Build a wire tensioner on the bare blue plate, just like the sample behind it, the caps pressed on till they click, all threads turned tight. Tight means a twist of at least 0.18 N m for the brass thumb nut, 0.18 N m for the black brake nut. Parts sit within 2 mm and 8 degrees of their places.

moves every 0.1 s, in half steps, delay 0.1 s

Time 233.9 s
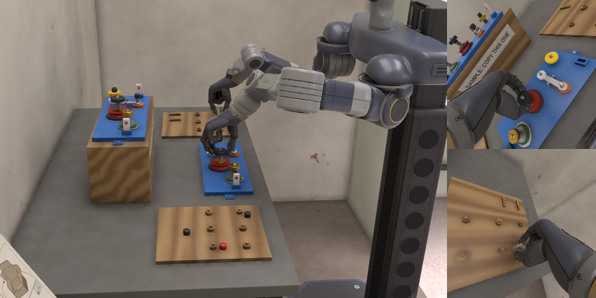C523 R501665713500600500414500551010t515530624i515564625m507544574r490540566l478539560e584646740 L501658612500600500594500465029t517475624i523431625m505432625r490457556l478458551e541586528

L502498499501544502500
L502498499501548502500
L502498499500548500500t497468488
L503498500500548500500
L503498500500540500500e504524489
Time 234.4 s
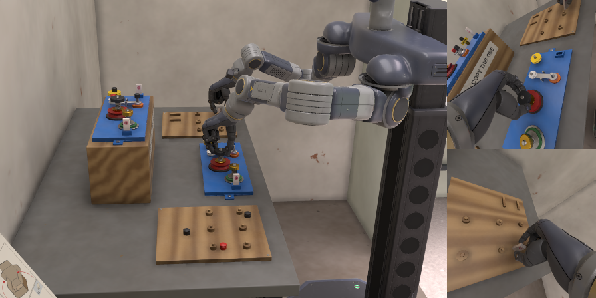C523 R501665713500600500414500551010t515530624i515565625m507544574r490540566l478539560e584646740 L501658612500600500572500430029t518476624i523431625m505432625r490457556l478458551e545591521

L503498500501528502500t495468488
L503498500501520502500
L504498499500518500500
L503498500500518500500t493468488m501515494
L503498500500518500500
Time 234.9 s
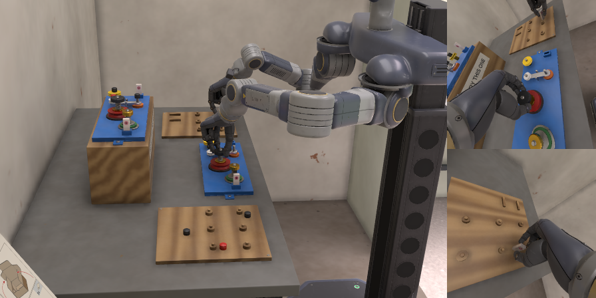C523 R501665713500600500414500551010t515530624i515564625m507544574r490540566l478539560e584646740 L501658612500600500555500416029t518476624i522431625m505432625r490457556l478458551e546596519

L504498499500518500500e499512498
L503498500500518500500t492468487i499519494
L503498500500518500500
L504498499500518500500
L506500500500520500500
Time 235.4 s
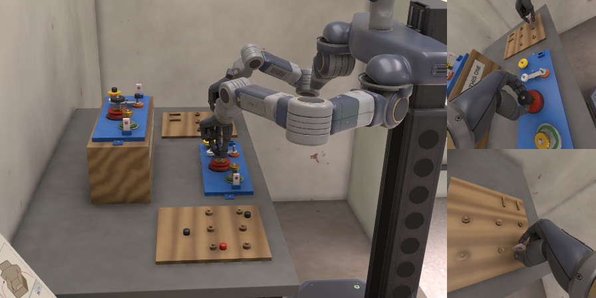C523 R501665713500600500414500551010t515530624i515565625m507544574r490540566l478539560e584646740 L500658612500600500543500410029t513475624i523431625m506433625r490457556l478458551e545600518

L507498499500520500500t501469489
L508498501500526500500
L511500501499538498500t509474492i498520494
L513498500499536498500e488522513
Lt512478492i498521493
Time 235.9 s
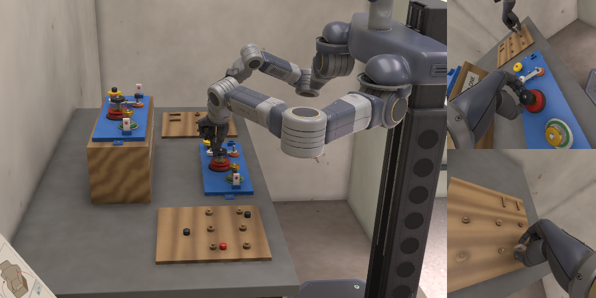C523 R501665713500600500414500551010t515530624i515564625m507544574r490540566l478539560e584646740 L499658612499600501519501402018t503467621i524431625m506437624r490457556l478458551e544606520

Lt514479493m500509496
hold
L506498498500500500500t513477491i498518494m499509495
hold
Lt512473490i497522494m499511496
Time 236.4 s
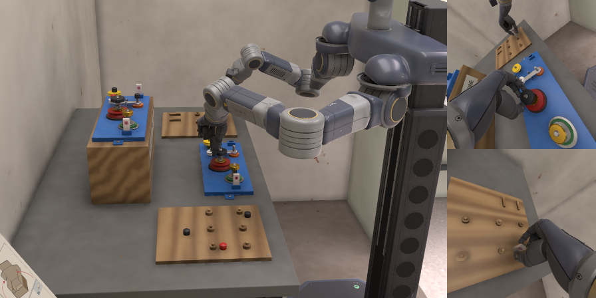C523 R501665713500600500414500551010t515530624i515565625m507544574r490540566l478539560e584646740 L498658612498600501515501401016t506467621i524431625m506440622r490457556l478458551e543607521

hold
Lt511474490i497523493m500508498
L504500499500500500500
Li496524492m501504498
Lt510472489i495526492m501504499
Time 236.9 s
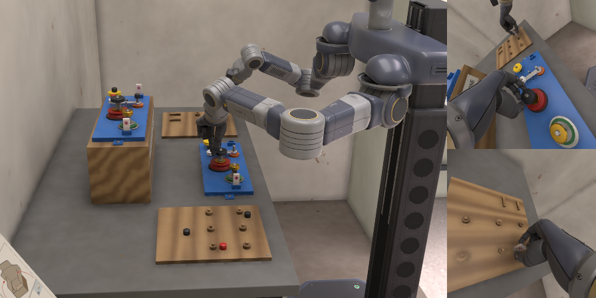C523 R501665713500600500414500551010t515530624i515564625m507544574r490540566l478539560e584646740 L498658612498600501515502401011t506465621i526432626m505447621r490457556l478458551e543608521

hold
Lt512481492i496520493m499506497
L510500494t510495499i497510496m500497500r500501502l501502502
Lt508519504i500494499m500484502r500501504l502504504
Lt507531506i501486500m500478503r500501506l501502507
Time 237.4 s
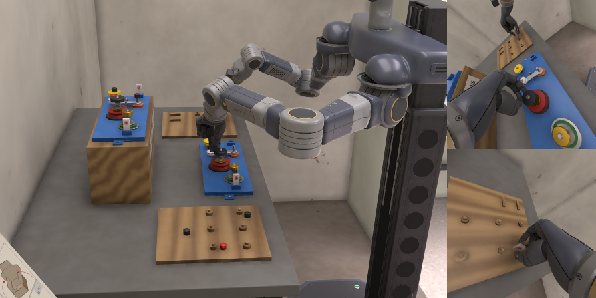C523 R501665714500600500414500551010t515530624i515565625m507544574r490540566l478539560e584646740 L497657613497600501515502401000t506454619i524436625m506442623r490458557l478459552e543608521

Lt508535506i500484500m500481503r500501504
Lt509528503i499490500m500490501
Lt505509500m500497500r500500502l500500502
Lt502499500i499500500r500500502
L502500499499492498500t500495500r500500502
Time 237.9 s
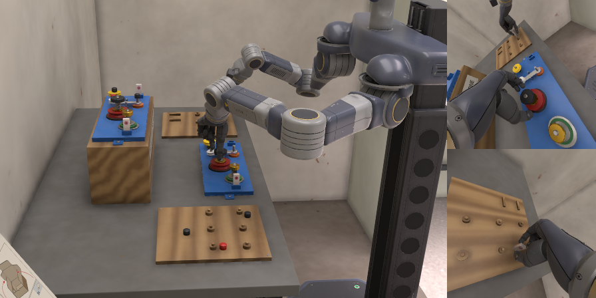C523 R501665713500600500414500551010t515530624i515564625m507544574r490540566l478539560e584646740 L498658612498600501515501401055t516491624i524420625m506421626r490459563l479461559e543608521

L510500499499466496500r500500502e509460492
L517498499500442497500e520426486
L517498499500432500500e517412499
L510500499500432500500e508422512
L506500500500432500500e494466518
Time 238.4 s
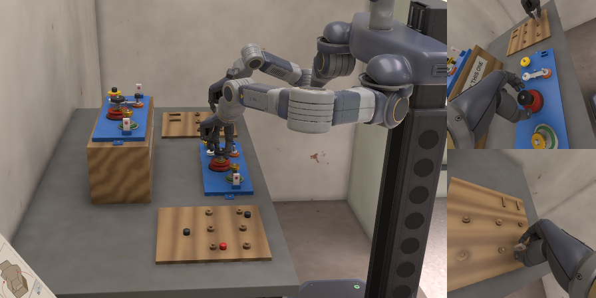C523 R501664713500600500414500551010t515530624i515565625m507544574r490540566l478539560e584646740 L501658612500600499556500417051t515486624i524420625m506421625r490459566l479461559e546594519

L503500500500428500500e480522514
L500498500503420500500e467554523
L500498500501414502500
L500498500500408500500
L501496502500418500500
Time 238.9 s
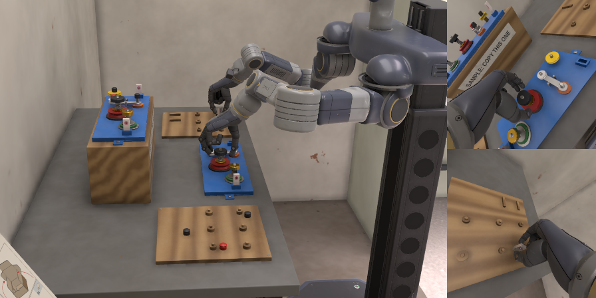C523 R501664713500600500414500551010t515530624i515565625m507544574r490540566l478539560e584646740 L501658612500600500597500476051t515486624i524420625m506421625r490459566l479461559e540596526

L503498500498454501500
L503500497
hold
hold
hold
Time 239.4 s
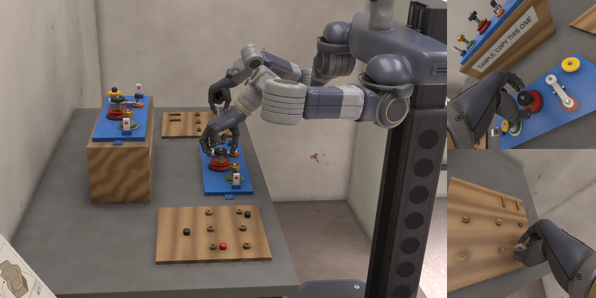C523 R501664713500600500414500551010t515530624i515564625m507544574r490540566l478539560e584646740 L501658612499600500600501505051t515486624i524420625m506421625r490459566l479461559e534595535

hold
hold
hold
Lt500504500i500495500m500495500
L499500498
L492500499t500504500
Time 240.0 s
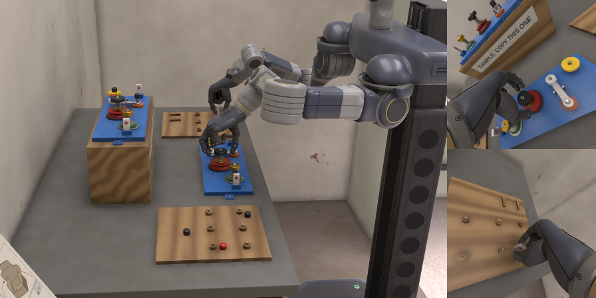C523 R501665713500600500414500551010t515530624i515565625m507544574r490540566l478539560e584646740 L501658612499600500600501505055t515488624i524418625m506418626r490459566l479461559e534595536

L483498499
L482498497
L485500495
L483500480e508498485
L478498468t500497500e515496474
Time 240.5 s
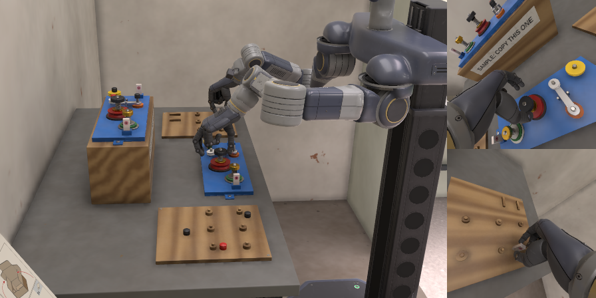C523 R501665713500600500414500551010t515530624i515564625m507544574r490540566l478539560e584646740 L497658612500600500600500505064t515495624i524416625m506416625r490459566l479461559e534596535

L468498472t499494500e510502484
L458498488t499490501e500504497
L459498511t502488501e488504520
L472500532t506487501e482504531
L495500544t508490500e480500538
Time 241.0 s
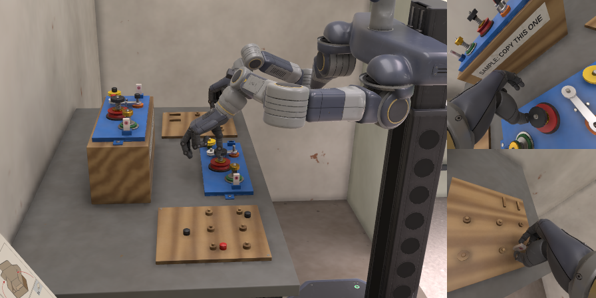C523 R501664713500600500414500551010t515530624i515565625m507544574r490540566l478539560e584646740 L488658608500600499600500505061t507492624i524416625m506416625r490459566l479461559e535596533

L518498545t512495500
L539500530t510504501
L549500508t506509501
L543500482t500512501
L528500465t496511500
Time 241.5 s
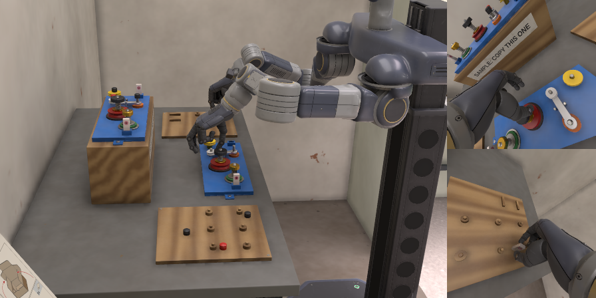C523 R501665714500600500414500551010t515530624i515564625m507544574r490540566l478539560e584646740 L494658616499600500600501505052t523483624i524416625m506416625r490459566l479461559e531596540

L508500457t494509500
L488500455t492506500e520496465
L468500469t491499500e512496480
L457498487500500500500t490493500e500504500
L457498508t490487500e490504516
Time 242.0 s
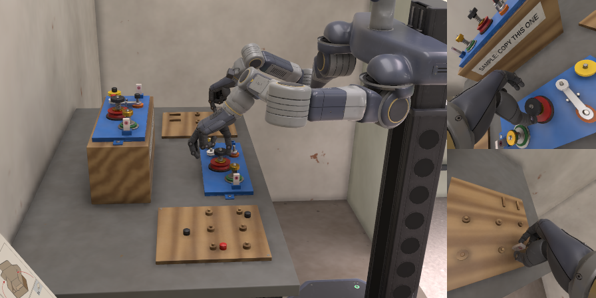C523 R501664713500600500414500551010t515530624i515565625m507544574r490540566l478539560e584646740 L493658608501600500600499504075t520505624i524416625m506416625r490459566l479461559e535596532

L458498522t491480500e483502530
L469496529t495474501e481500537
L483496533t502469501
L499496524t509465500
L514494514t515463500
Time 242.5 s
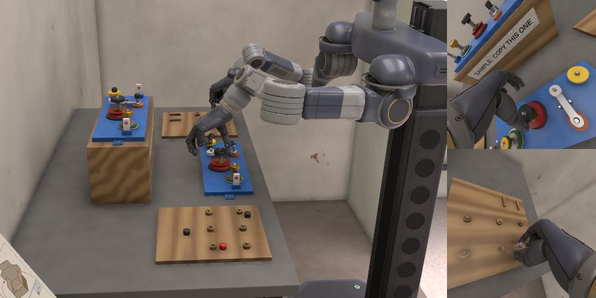C523 R502664713500600500414499551010t515530624i515564625m507544574r490540566l478539560e584646739 L493659614501600499600499504077t498507621i524416625m506416625r490459566l479461559e532597538

L522494495t518466499
L526494481t518471498e513490478
L527494485t518476497e510490484
L525492495t514481497e505490493
L514492501t510487498e500498503
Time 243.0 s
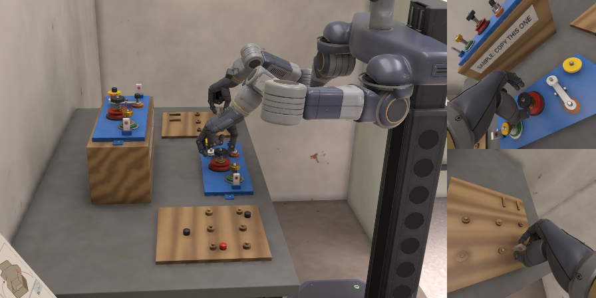C523 R501664713500600500414500551010t515530624i515564625m507544574r490540566l478539560e584646740 L500658612500600500600500504050t516480622i524416625m506416625r490459566l479461559e534596535

L504496502t505494500e498502501
Lt501500501e500496500
Lt499503502
Lt497506502
Lt496508502
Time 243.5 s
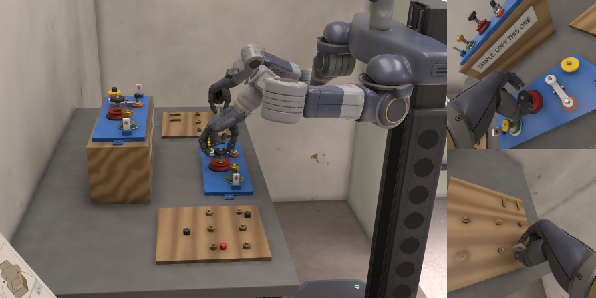C523 R501665713500600500414500551010t515530624i515564625m507544574r490540566l478539560e584646740 L501658612500600500600500505047t522477623i524416625m506416625r490459566l479461559e534595536

Lt494499501i500503500m500503500
Li500505500m500505500
Lt497496500i500505500m500505500
Lt499496500i500505500m500505500
Li500505500m500505500
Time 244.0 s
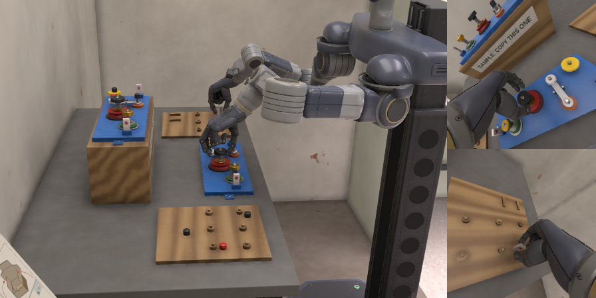C523 R501665713500600500414500551010t515530624i515564625m507544574r490540566l478539560e584646740 L501658612500600500600500505043t516478625i524421625m506421626r490459566l479461559e534595535

Lt499502500i500505500m500505500
Li500505500m500505500
Li500505500m500505500
Li500505500m500505500
Li500505500m500505500
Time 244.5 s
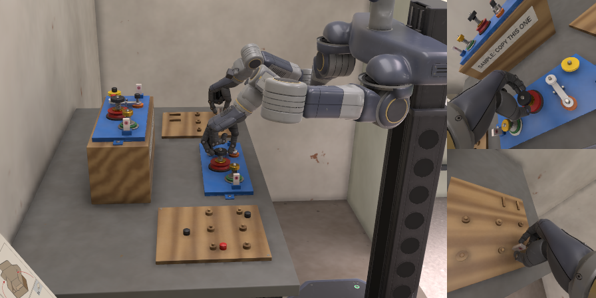C523 R501665713500600500414500551010t515530624i515564625m507544574r490540566l478539560e584646740 L501658612500600500600500505036t515480625i524429625m506429626r490459566l479461559e534595535

Lt500497499i500501499m500501499
Lt501487498i499505499m500505498r500500499l500500499
Lt502475493i499511497m500511495r500500497l500500497
Lt503467488i498517495m499516493l501500497
Lt503471490m499516494r500500497
L502498499500516500500t503480494i498512497m500511496r500500497l501499498
L502498499500536500500l500500498
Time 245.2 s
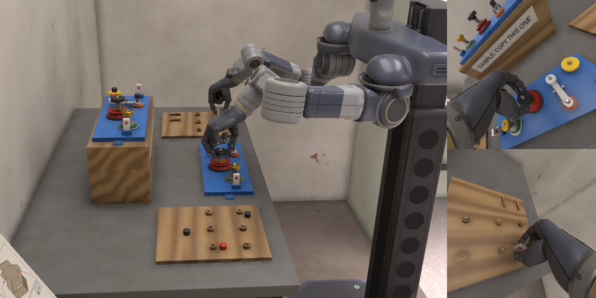C523 R501665713500600500414500551010t515530624i515565625m507544574r490540566l478539560e584646740 L501658612500600500600500505030t514475624i524430625m505431625r490459562l479461557e534595535

L503498500501546502500t502478493m500511496r500500497l500500498
L504498502501548502500t500474492i499514496m500512496l500500498
L504498502500538500500t498471490i499517495m500513495r499499497l500499498e521500469
L504498502500526500500t496470489l500499498
L504498502500520500500i498517495l500499498
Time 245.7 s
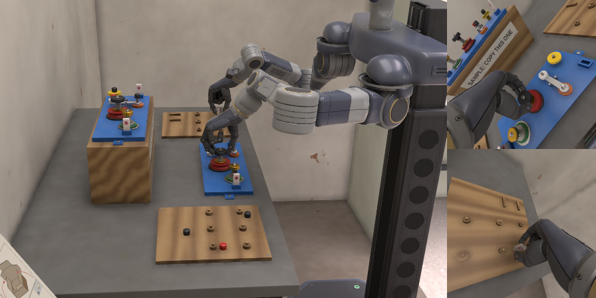C523 R501664713500600500414500551010t515530624i515565625m507544574r490540566l478539560e584646740 L501658612499600500596500471029t521475624i523430625m505433624r491459559l479460553e540596526

L503498503503518500500t494471489r500499499
L503498503503518500500
L504498505500518500500t492471489r500499499l500499499
L504498505500518500500
L504498505500518500500t491471489r500499499
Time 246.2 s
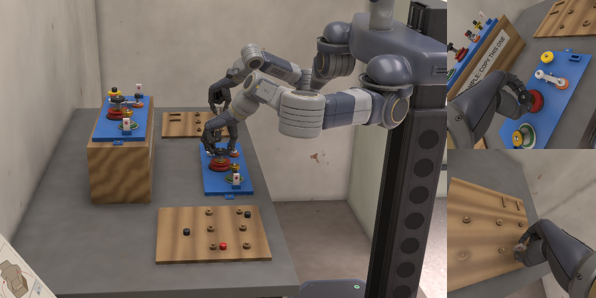C523 R501664713500600500414500551010t515530624i515564625m507544574r490540566l478539560e584646740 L501658612499600500589500454028t521475624i523430625m504433624r490458556l478459551e542597523

L503498500500498500500
Lt489471489
hold
hold
hold
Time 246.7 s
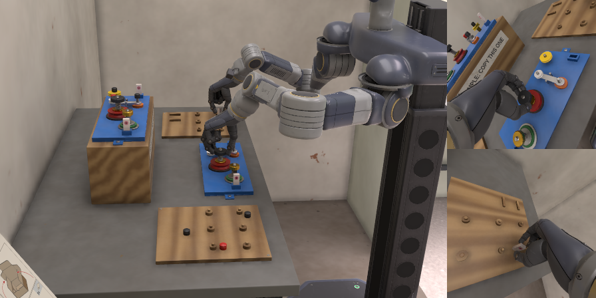C523 R501665713500600500414500551010t515530624i515565625m507544574r490540566l478539560e584646740 L501658612500600500588500453028t520475624i523430625m504433624r490457556l478458551e542598522

Rt500503500i500496500 Lt494476492i499514496m501510496
R503498500t500504500i500495500 L501496502t496491498i500505499m501504499
Rt500504500i501495500 Lt500501500i500499500m500499500
Rt500504500i501494500 L503496500t500502500i500498500m500498500
Rt500504500i501495500 L503492500t499502500i500497500m500497500
Rt500504500i500494500 L503486497t499503500i500496500m500497500
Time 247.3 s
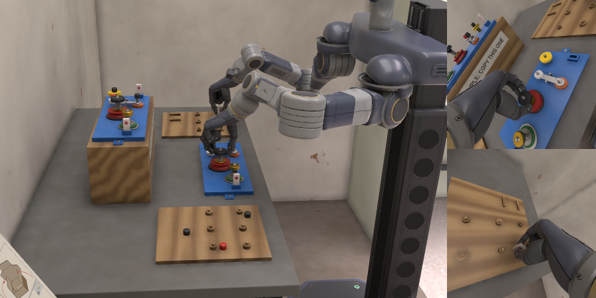C523 R501664713500600500414500551003t515534624i516559626m507544574r490540566l478539560e584646740 L501657612499600500588500453032t520477624i524429625m504432625r490457556l478458551e542598522

R503498497t500502500i500496500 L502480496t498507500i500494500m501493500r500501502l500501501
R503496497t500505498i501493497 L504476492t497505500i500496500r500502506l501502505
R502488499t501511496i502488495m500500497r500500497l501501498 L507476478t497503500m501496500r500501505l500502504
R502476496t502516494i503485493l501501497 L510478463m501499500r500501503l501501506e531486471
R503466479m500500497r500500497 L512486453500496500500t498500500r500502504e537490466
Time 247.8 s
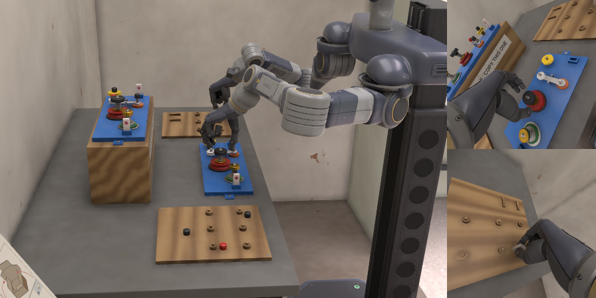C523 R501663713500600500414500551000t515536624i516554625m507544573r490540565l478539559e584646740 L501652610499600500588500452046t517484624i524423625m505423625r490459561l478460554e545595520

R506462461500498500500m500500497r500500497l501500498 L511492454500492500500t499500500l501501504e534492472
R507470452499490498500t502515495m500500497r500500497l501500498 L510498465500486500500r500500502l500500502
R507482452500482497500i502485494m500500497r500500497l500500498 L506500479500480500500r500500502l500500501
R506492466499474496500 L505500485500478500500r500499502
R503496479498466494500m500500497r500501497l500500498 L505500485500476500500
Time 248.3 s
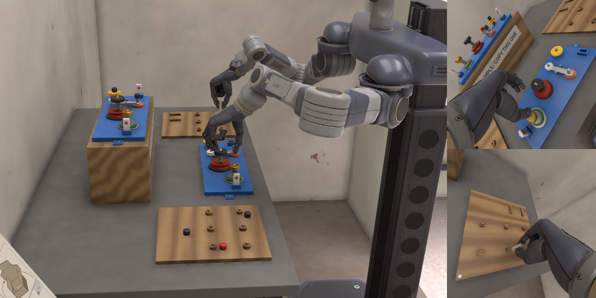C523 R502656704501600500410501544000t515537624i517554625m507544568r490540560l479540555e575642741 L504650600499600500592501462046t515484624i524423625m506423625r490460565l479461559e552593514

R504498486498464494500e512496505 L509500477500476500500
R503498485499464496500m500500497l500501498e511492507 L510502468500478500500e509508489
R503498482499462496500m500500497r499501498l500501498 L510502460500478500500e516526481
R503496476499462496500 L511502454500476500500e520522480
R504496468499464496500 L511504451499476498500
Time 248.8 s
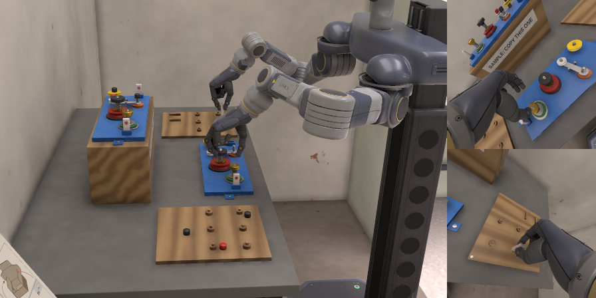C523 R503655699506600500401506512000t515537624i517554625m507544564r490541557l478541552e577640742 L505651593499600500599501483046t515484624i524423625m506423625r490460566l479461560e554595512

R506496461498464494500m500501499r500502499l500501499 L512504453499478498500
R506498458499464493500 L512504453500478500500
R506498458499464496500 L512502453500476500500
R506498458499464496500 L512502453500476500500e528492487
R506496458498464494500 L512502453498478501500
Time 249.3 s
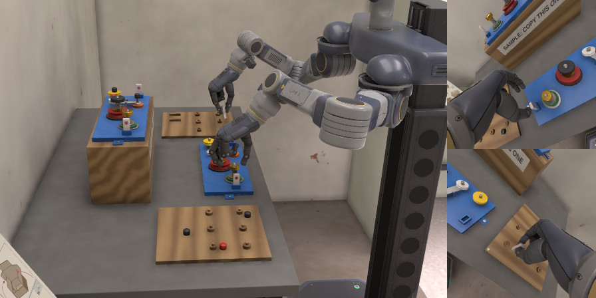C523 R504655688511599503403511477000t515537624i517554625m507545562r490543555l478542551e572639741 L508652579500600500600500506046t515484624i524423625m506423625r490460566l479461560e562596506

R506496458498464494500 L512502453498478501500
R506498458498464494500 L512504453500476500500
R506498458498464494500e469488492 L512504453500476500500
R508496459499464496500 L512502453500478500500
R508498459499464496500 L514502454499478498500
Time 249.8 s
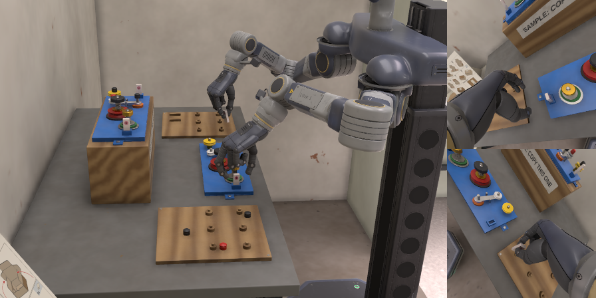C523 R505654677516599506418516445000t515537624i517554625m507545562r490543555l478542551e564637739 L511653566499600500596501528046t515484624i524423625m506423625r490460566l479461560e571596502

R506498458498464494500 L513502457499476498500e522496492
R506498461498464494500 L508502467500476500500e512490498
R506498464499464496500 L506502474500478500500
R505498469499464496500 L506502479500478500500
R505498478499464493500 L507502481500478500500
